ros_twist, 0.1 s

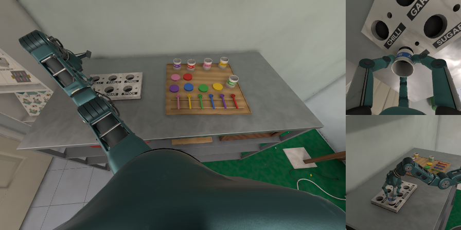R 643 336 90, 10 10 -99, -99 -8 -11, 45, tips 0 -30 152, 26 15 152, -27 16 152. Base. Camera 98 -14 496, 53 -11 -84, -21 -98 0

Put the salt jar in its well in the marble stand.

twist: {linear: {x: -0.004, y: -0.004, z: -0.004}, angular: {x: 0.00, y: 0.00, z: 0.00}}
gripper: {position: 0.030}
thumb: {thumb_x: 0.000, thumb_y: 0.000, thumb_z: 0.000}
index: {index_x: 0.000, index_y: 0.000, index_z: 0.000}
middle: {middle_x: 0.000, middle_y: 0.000, middle_z: 0.000}
cmd_vel: {linear: {x: 0.000, y: 0.000}, angular: {z: 0.00}}
